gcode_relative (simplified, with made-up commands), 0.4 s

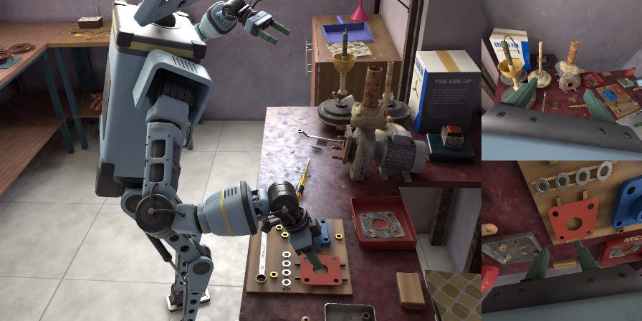R 323 -616 865, 40 -14 -91, 31 95 -1, 50. L 491 167 1180, 64 -67 -39, -72 -69 0, 90. Base. Camera -49 -1456 1773, 18 82 -55, 97 -25 -6

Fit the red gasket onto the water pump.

T1 G91 G1 X2.5 Y-2.7 Z-37.7 A0.1 B-0.1 C-0.9 S50.0
